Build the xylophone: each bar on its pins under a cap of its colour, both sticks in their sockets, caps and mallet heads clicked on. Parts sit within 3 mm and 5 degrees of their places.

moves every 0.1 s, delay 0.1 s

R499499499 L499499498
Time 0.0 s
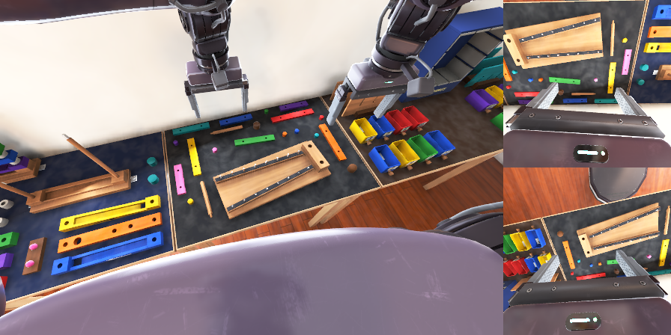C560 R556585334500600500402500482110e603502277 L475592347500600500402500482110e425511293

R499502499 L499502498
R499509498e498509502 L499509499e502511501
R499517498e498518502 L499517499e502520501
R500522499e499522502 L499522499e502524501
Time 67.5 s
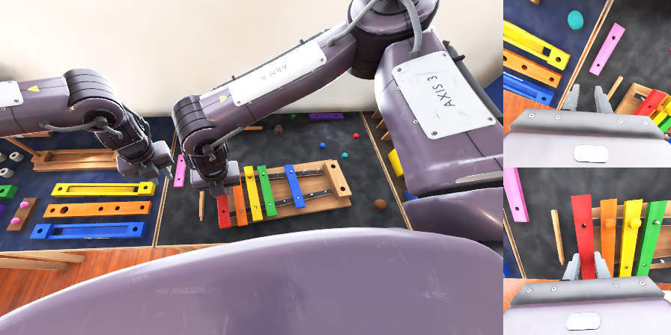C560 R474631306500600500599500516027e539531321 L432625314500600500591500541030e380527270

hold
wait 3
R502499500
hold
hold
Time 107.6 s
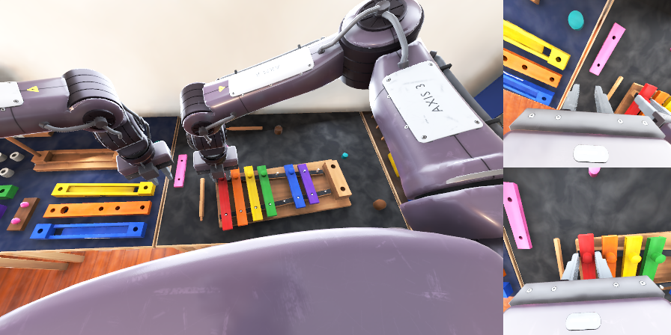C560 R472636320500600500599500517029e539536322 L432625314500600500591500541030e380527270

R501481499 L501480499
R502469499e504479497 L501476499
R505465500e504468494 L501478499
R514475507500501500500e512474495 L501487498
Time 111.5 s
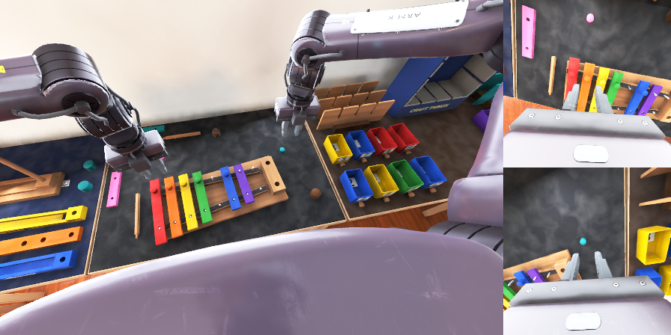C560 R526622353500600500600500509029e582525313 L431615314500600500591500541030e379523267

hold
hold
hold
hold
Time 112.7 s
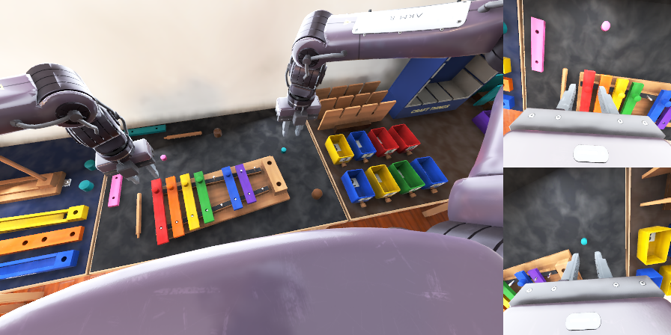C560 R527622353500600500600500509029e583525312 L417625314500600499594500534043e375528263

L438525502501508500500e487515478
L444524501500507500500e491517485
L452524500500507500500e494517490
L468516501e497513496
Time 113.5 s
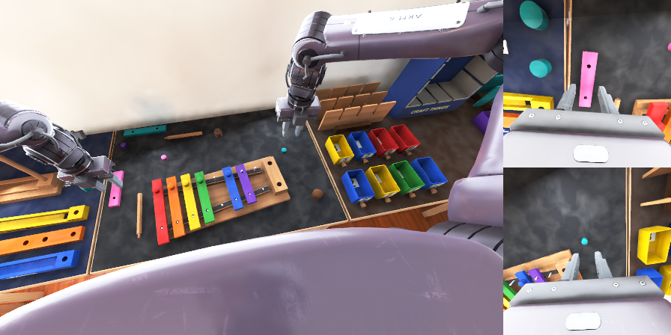C560 R527622353500600500600500509029e583525312 L385641316500600500598500521043e368539251

hold
L501499499
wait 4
L502498500
hold
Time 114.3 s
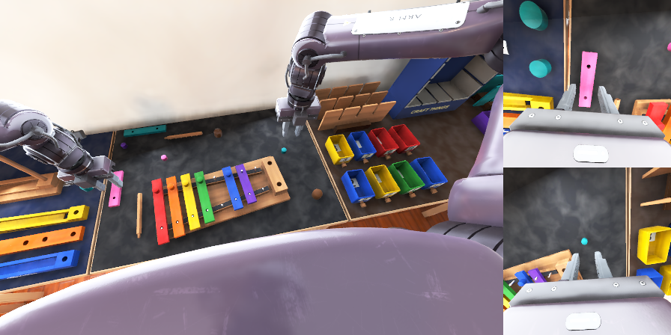C560 R527622353500600500600500509029e583525312 L385641316500600500598500521043e368539251

hold
hold
L500503501
L499507502500501500500
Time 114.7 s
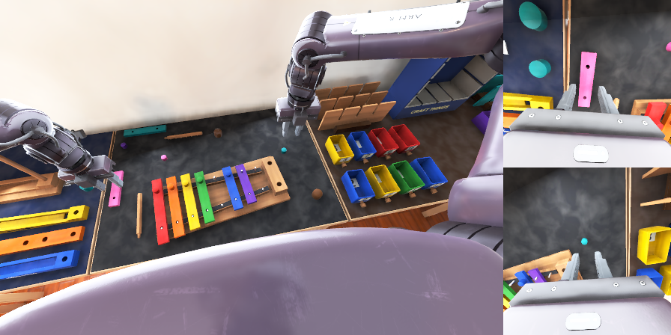C560 R527622353500600500600500509029e583525312 L385641316500600500598500521043e368539251

L500511502
L501512501500500500460
L500510499500500501460
L500506499500500501460
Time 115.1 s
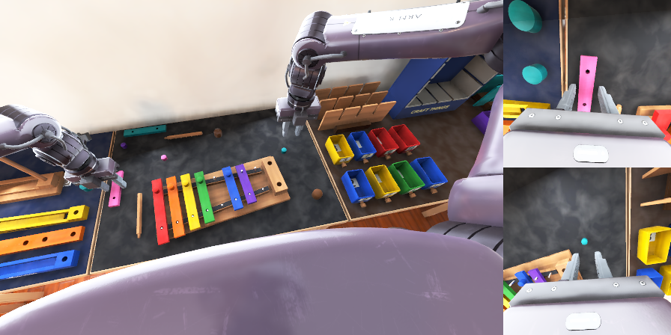C560 R527622353500600500600500509029e583525312 L385647317500600500598500520043e369541254

L501502499
L501500499500500500461
hold
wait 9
L501492499
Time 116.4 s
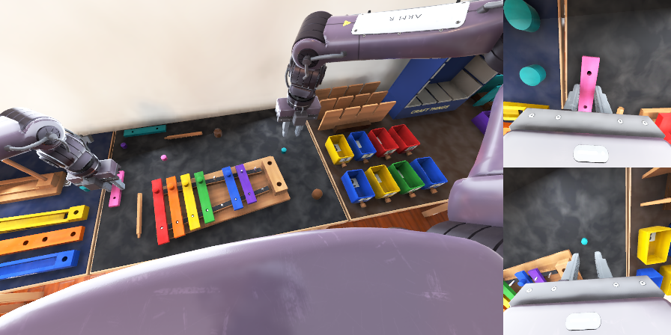C560 R527622353500600500600500509029e583525312 L385647317500600500598500520027e369541254

L503482499
L513467500
L527458500500499500500
L543465500
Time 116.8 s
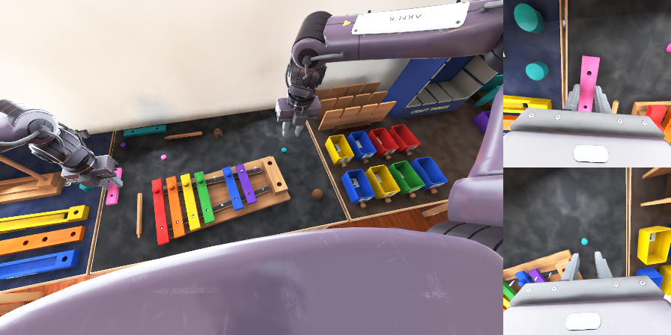C560 R527622353500600500600500509029e583525312 L389637317500600500598500520027e368538252

L556479501500498500500e511488523
L562491502
L563497501499498500500
L563499501
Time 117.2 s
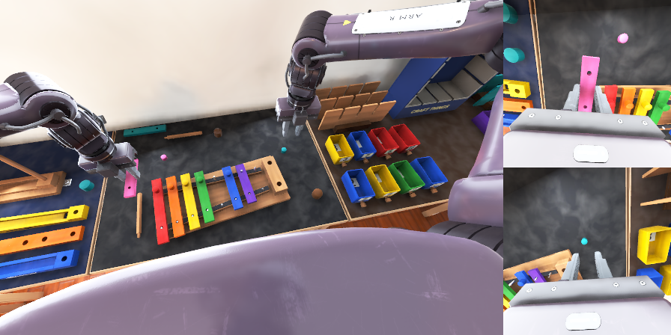C560 R527622353500600500600500509029e583525312 L409629318499600500598500522027e372534260

L563499501500498499500
L563499501e529499538
L564500501500498500500e537491540
L563500501500498500500e544490539
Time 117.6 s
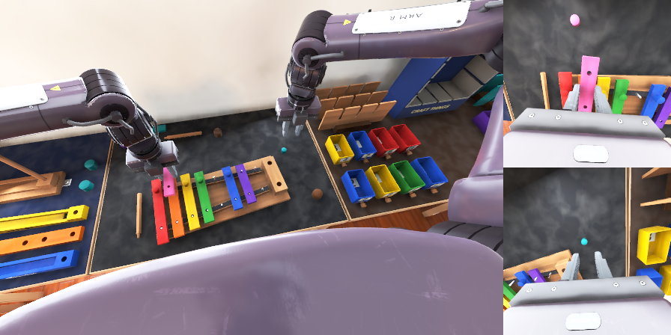C560 R527622353500600500600500509029e583525312 L441629319500600500597500525027e388532281

L562499501500498500500e546495535
L562498501500498499500
L563499501501498499500
L562500501501498500500e554497523
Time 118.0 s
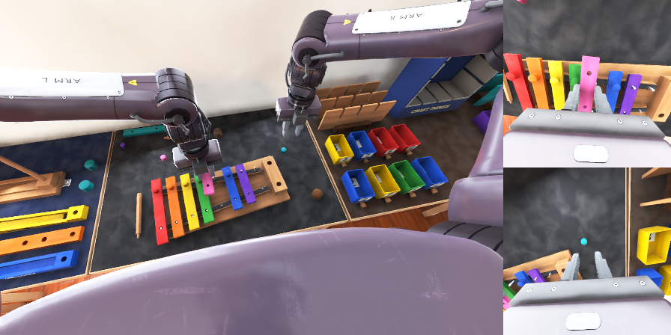C560 R526622353500600500600500509029e582525312 L465629319500600499596501528027e403531292

L561501501500498500500e557494518
L556503501500498500500e552501513
L548505500
L531504500501499499500
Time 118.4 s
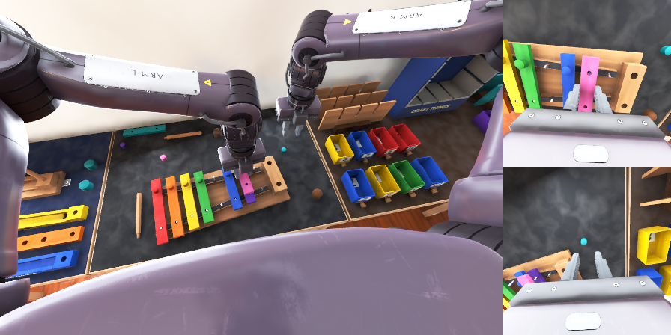C560 R526622353500600500600500509029e582525312 L491630320499600499595501531027e427531300

L515502500
L504501499
L500500499
hold
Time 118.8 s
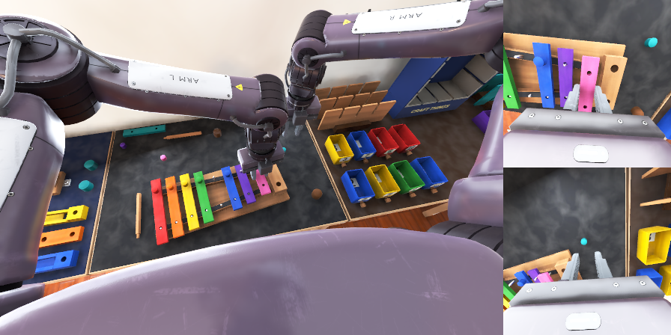C560 R526622353500600500600500509029e582525312 L501631320500600500595500532027e435533301

hold
hold
hold
hold
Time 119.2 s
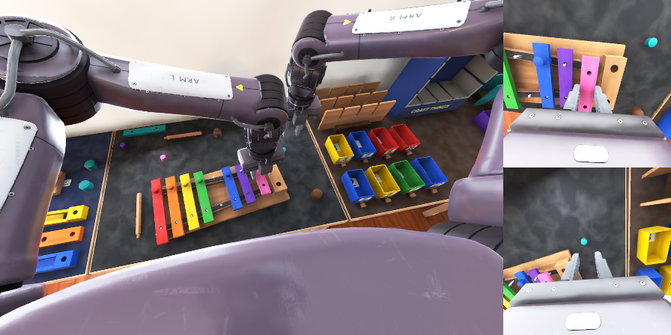C560 R526622353500600500600500509029e582525312 L501631320500600500595500532027e435533301

hold
hold
L498499499
hold
L498499499
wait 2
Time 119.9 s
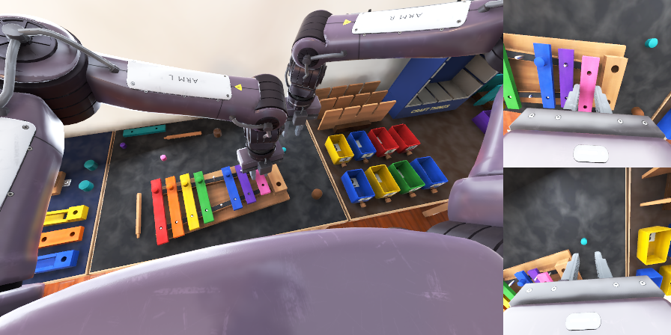C560 R526622353500600500600500509029e582525312 L500631320500600500595500532027e435533301

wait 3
L499502499
L499506500500499500500
L499509500
L500511499
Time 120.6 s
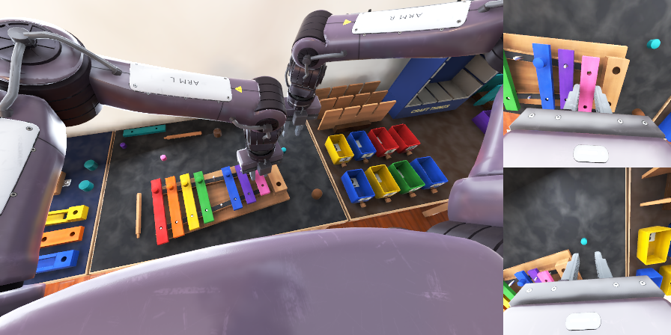C560 R526622353500600500600500509029e582525312 L500634321500600500595500533027e435535302

L500511498
L499509498500500500510
L499506499
L499504499
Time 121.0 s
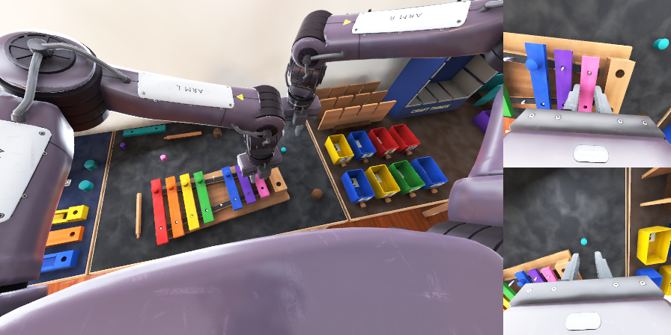C560 R526622353500600500600500509029e582525312 L500638320500600499595500533027e436537302

hold
hold
L500499499
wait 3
L499491499500500500496
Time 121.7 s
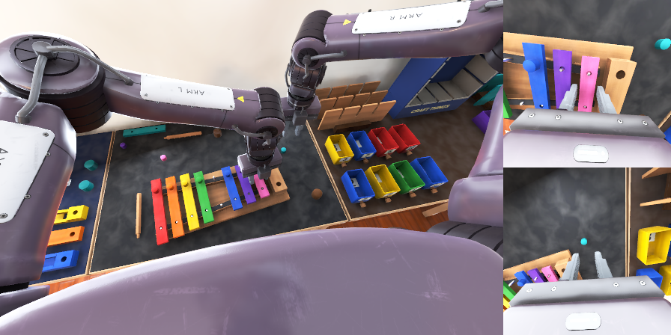C560 R526622353500600500600500509029e582525312 L500639320500600500595500533037e436538302

L496482500500499500500
L486473503500497500500
L475469506500496500500
L460479511500493500500
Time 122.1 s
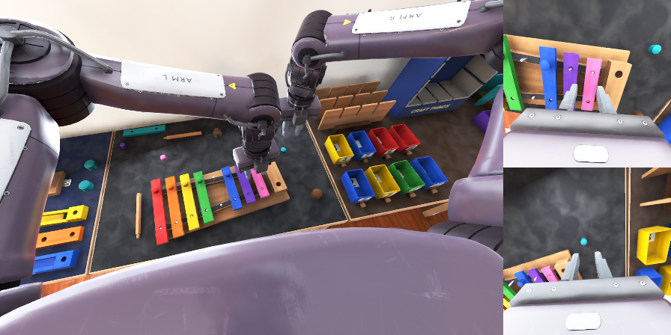C560 R526622353500600500600500509029e582525312 L496630322500600500594500535033e432534301

L448492515500490500500
L441498517500489500500e458496488
L440499517500489500500e461496486
L440499517500489500500e464498485
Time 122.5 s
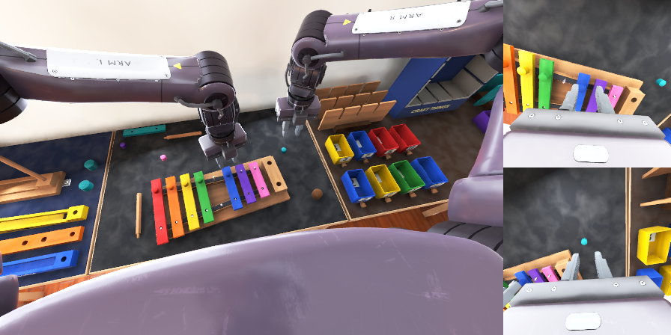C560 R526622353500600500600500509029e582525312 L474626329500600500587500549033e415529297

L441500517500489500500
L441500517500489500500
L440500517500489500500
L440499517500489500500
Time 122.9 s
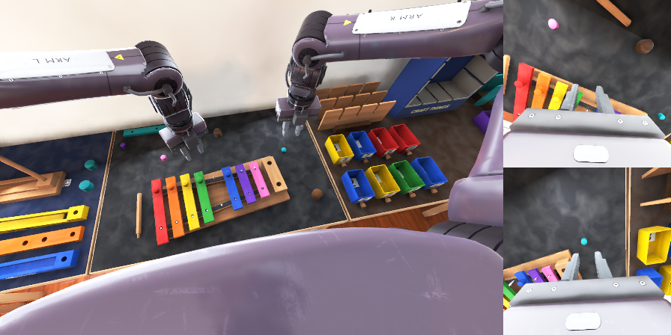C560 R527622353500600500600500509029e583525312 L444626338501600499576500565033e397530288

L440499517500489501500
L441500517500489501500e489500491
L441502517501489500500
L441506518501489500500
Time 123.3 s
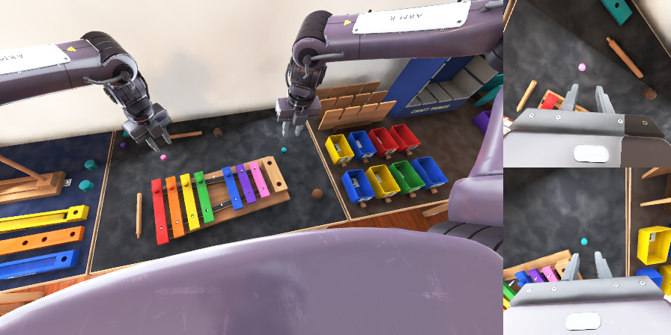C560 R527622353500600500600500509029e583525312 L421627345501600499566500575033e391530284

L441511517500489501500
L441516517500489501500
L442518517500490500500
L448518516501491500500
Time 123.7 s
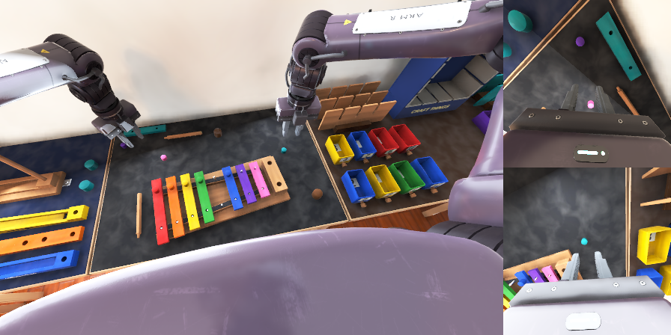C560 R527622353500600500600500509029e583525312 L391634355501600499551500586033e391537285

L456517514501491501500
L470512508500494501500
L486506504501497501500
L496501501
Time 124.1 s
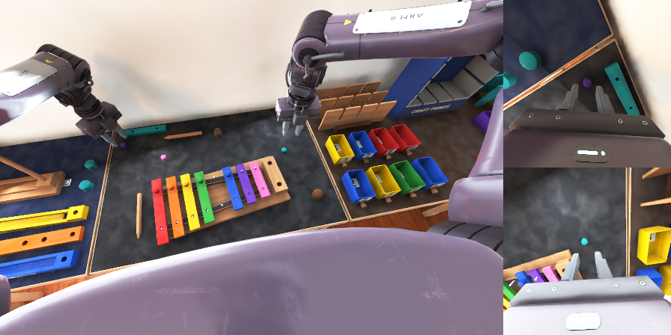C561 R527622352500600500600500509029e583525312 L378639359501600499543500590033e397544289

L500499498
hold
hold
hold
hold
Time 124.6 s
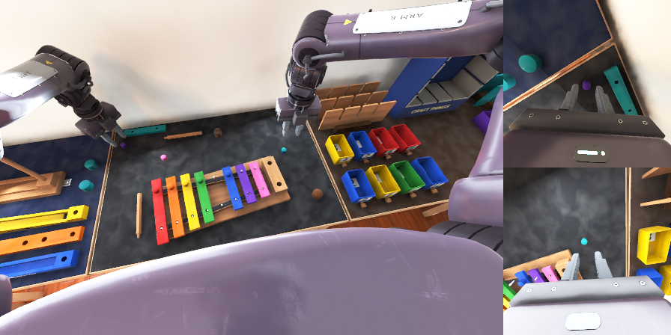C560 R527622353500600500600500509029e583525312 L377639360500600500542500591033e397545290

hold
L503499497
L503499496
hold
hold
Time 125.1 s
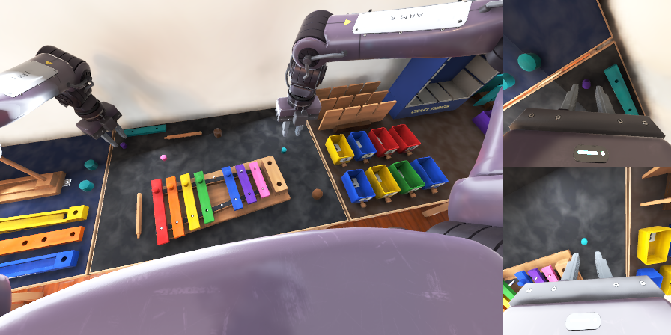C560 R527622353500600500600500509029e583525312 L378640359500600500542500591033e397545290

hold
L501503497
L501507497
L500512497
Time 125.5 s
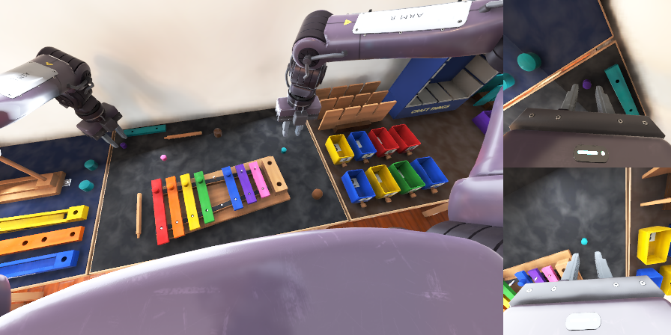C560 R527622353500600500600500509029e583525312 L378641359500600500542500591033e397545289

L500515497500500500467
L501512498
L501507498
hold
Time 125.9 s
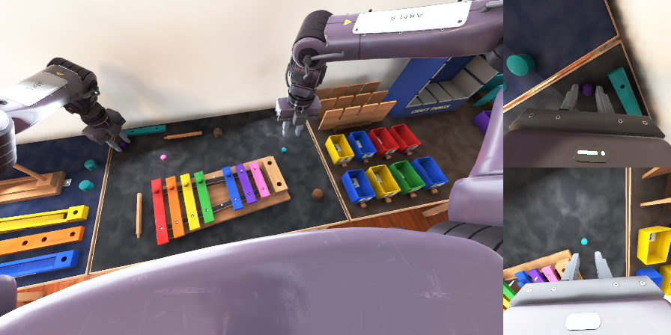C560 R527622353500600500600500509029e583525312 L377647359500600500542500591033e399550290

L501500497
hold
hold
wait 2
L505491496
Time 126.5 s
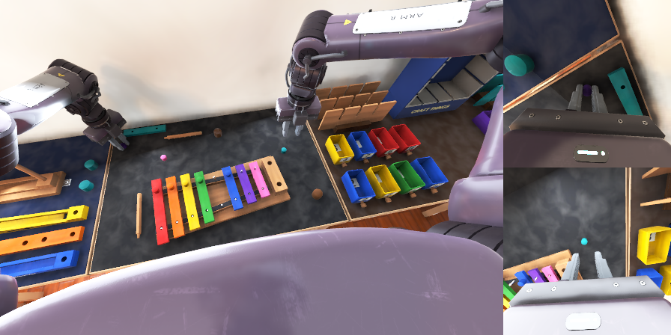C560 R527622353500600500600500509029e583525312 L377647359500600500542500591017e398550290

L512482494
L526468491
L541459486
L552464483500501500500
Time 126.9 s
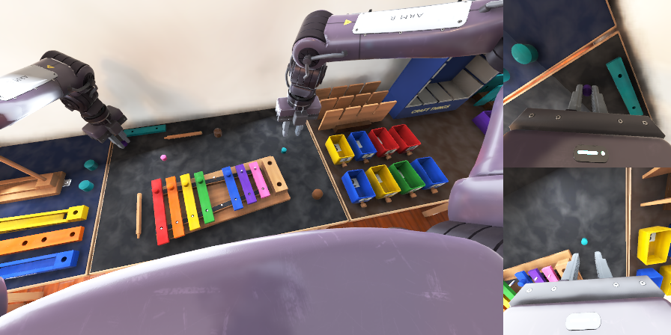C561 R527622352500600500600500509029e583525312 L383640357500600500542500591017e393543286

L558477481
L560489481
L560497482
L560500482499501499500e510499509
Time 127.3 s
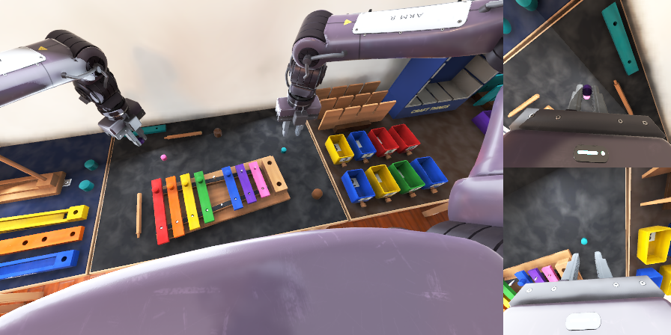C560 R527622353500600500600500509029e583525312 L407628350500600501543500590017e388536282

L560500482e515493512
L560499481e518495514
L560499481e521499516
L559499482e527495518
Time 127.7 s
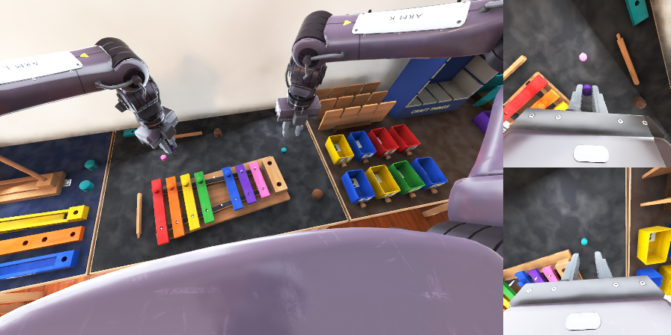C560 R527622353500600500600500509029e583525312 L437629341500600500544500590017e395534287

L559500482e530493518
L559500481500501500500e532498518
L559499481e535503518
L557500482e538505517
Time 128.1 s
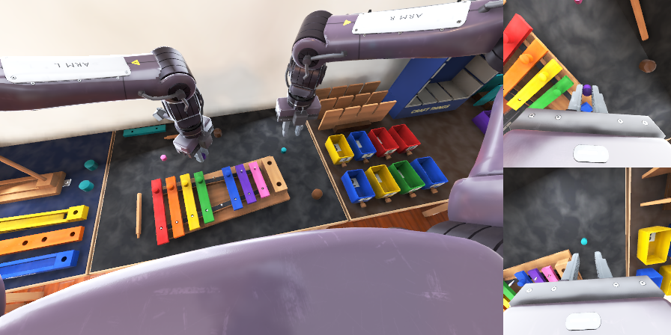C560 R526622353500600500600500509029e583525312 L463629333500600500544500590017e409532295

L554501483e541497514
L543503486e535497510
L529504491e524501506
L514504495
